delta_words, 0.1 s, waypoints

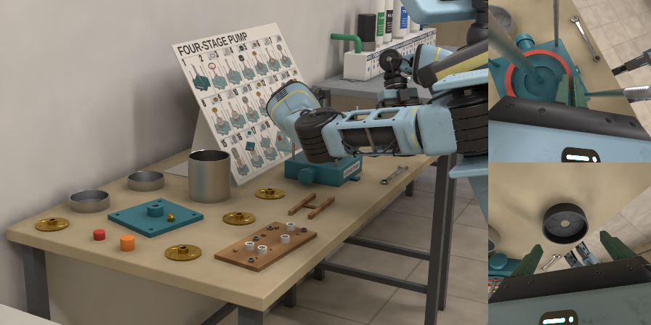R 471 571 2132, 13 90 -42, 96 -1 27, 110. L 238 557 1863, 61 75 27, 40 0 -92, 7. Base. Camera 638, 0 30 95, 100 0 0

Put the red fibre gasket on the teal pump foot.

R right 0 tipaway 0 L left 3 down 6 away 1 tipnear 3 tipright 1 close 7 B500499500
